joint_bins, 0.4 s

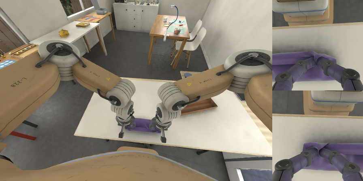R joints 89 3 -113 114 -69 -10 110, 258 -95 50, 0 0 -100, 1 100 0, 0, tips 0 -7 146, 0 10 147. L joints 90 -1 -113 111 -69 -8 109, 258 74 51, 0 0 -100, 2 100 0, 0, tips 0 6 146, 0 -10 147. Torso joints 612. Base. Camera 92 7 597, 62 6 -78, 9 -100 0

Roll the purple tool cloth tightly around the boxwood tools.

116 126 120 122 132 116 124 0 128 128 128 128 128 128 116 126 120 122 133 116 124 0 128 128 128 128 128 128 128 128 128 128
